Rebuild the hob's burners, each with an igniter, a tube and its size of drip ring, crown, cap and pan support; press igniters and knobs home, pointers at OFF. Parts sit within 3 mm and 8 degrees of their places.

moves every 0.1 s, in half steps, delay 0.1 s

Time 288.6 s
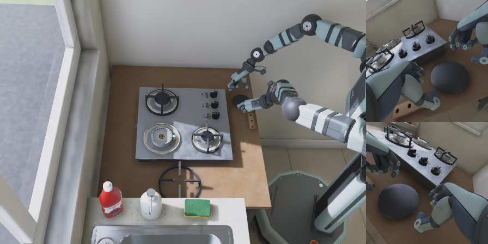C554 R587848550508592462402500479029t513511590i513568591m506537562r491534555e652753564 L595848524492592538598500521029t513489591i513432592m505463562r492466556e618765457

R502496496 L500498494
L499498493
hold
hold
hold
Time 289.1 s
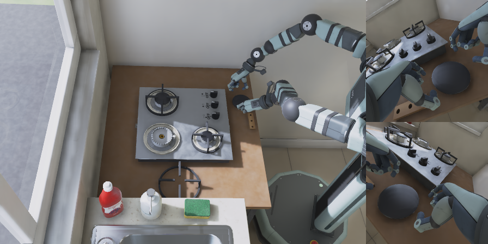C554 R587848550508592462402500479029t513511590i513568591m506537562r491534555e652752564 L594848523492592538598500521029t513489591i513432592m505463562r492466556e618764457

R509504492 L499504498
R515512487 L496512498e506518498
R515520490 L497522497e506524495
R508524494 L499526496e509528495
R503524495 L500524497e509526495
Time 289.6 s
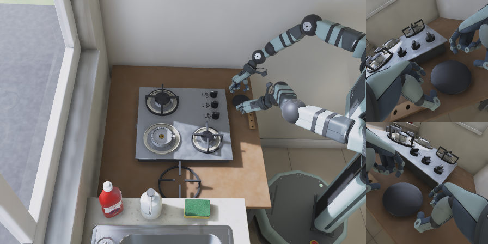C554 R589851548508592462402500480029t513511590i513568591m506537562r491534555e652753564 L593850523492592538598500521029t513489591i513432592m505463562r492466556e618767456

R503520497 L500518497e509518498
R503510497 L500510497e507512499
hold
hold
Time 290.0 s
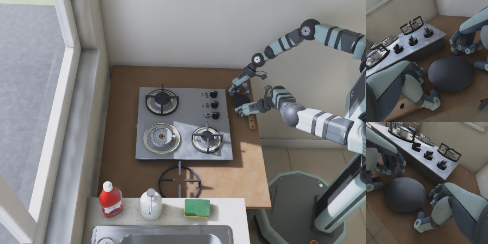C554 R590855548508592462402500479029t513511590i513568591m506537562r491534555e652758562 L593855523492592538598500521029t513489591i513432592m505463562r492466556e620771455

hold
R502498493 L501500502
R504498483 L499500511
R505498478 L498500520
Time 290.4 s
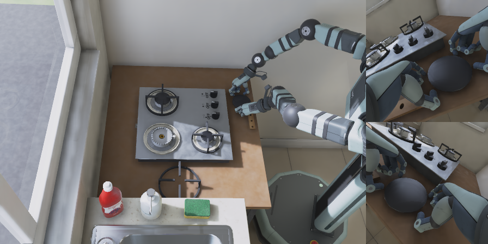C554 R590855547508592462402500479029t513511590i513568591m506537562r491534555e652758562 L593855524492592538598500521029t513489591i513432592m505463562r492466556e620771455

R505498475 L498500523
R505498475i500499500 L498502520
Rt502500500 L500502516501500502500
Rt504503500i501495500
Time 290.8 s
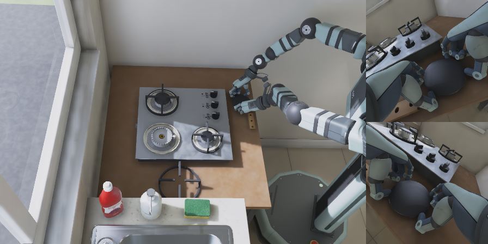C554 R590855545507592463402500481031t509511590i512571591m506537562r491534555e651756562 L592854526492592538598500521029t508489590i513430591m505463562r492466556e623771458

R504504483t504504500i501493499m500500498r500500498 L501504510t507501500i500503500
Lt508501500i500504500
Rm500500497r500500498 Lt510501500i501504500
R504502483i501494500r500501498 Li501505500
Rt505503500m500500498 Lt511501500
Rr500501498 Li501505500
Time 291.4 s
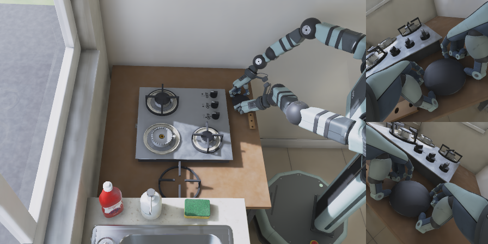C554 R590855545507592462402500481030t509512590i512571591m506537559r491534553e651756562 L592854526492592538598500520029t509489590i513430591m505463562r492466556e623771458

Rm500500498 L502500509t512501499i501506499
R504498483 L502496509
R505492485496496498500 L501488507t511500499e500504497
R505484485493496498500t506503500 L501478507507498502500t510500499e491502489
